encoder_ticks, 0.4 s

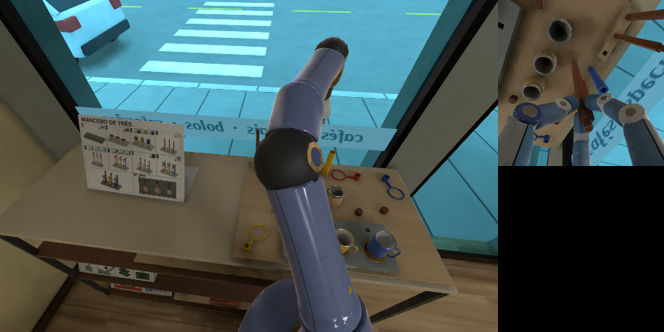R joints -45 39 -73 72 41 85 -20, 590 43 283, 15 0 -99, 99 -1 15, 10, tips 0 -11 146, 12 7 148, -12 7 148. Torso joints 572. Base. Camera 20 162 698, 69 9 -72, 12 -99 0
1534,2497,1222,2870,2511,3013,1819,10,0,-11,146,12,7,148,-12,7,148,572,0,0,2048

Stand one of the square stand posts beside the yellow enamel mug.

1370,2361,1086,3109,2402,2924,1737,0,0,-11,147,1,6,143,-2,6,144,573,0,0,2048
